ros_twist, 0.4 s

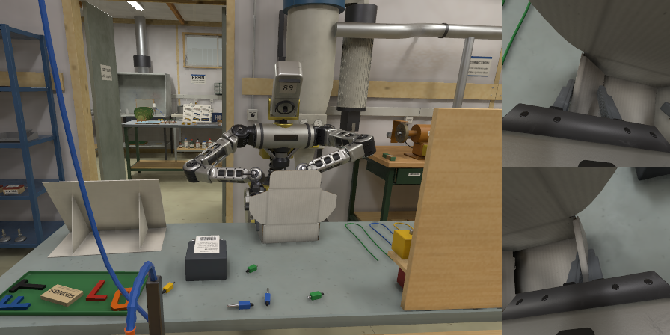R 475 -188 39, 57 -1 -82, -1 -100 0, 9. L 478 6 55, 57 -1 -82, 0 -100 2, 43. Base. Camera 1518 -404 550, -96 16 -25, 16 99 2

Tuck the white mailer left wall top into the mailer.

right_twist: {linear: {x: 0.000, y: 0.000, z: 0.000}, angular: {x: 0.00, y: 0.00, z: 0.00}}
right_gripper: {position: 0.000}
left_twist: {linear: {x: 0.000, y: 0.039, z: -0.044}, angular: {x: 0.13, y: -0.01, z: 0.00}}
left_gripper: {position: 0.009}
cmd_vel: {linear: {x: 0.000, y: 0.000}, angular: {z: 0.000}}
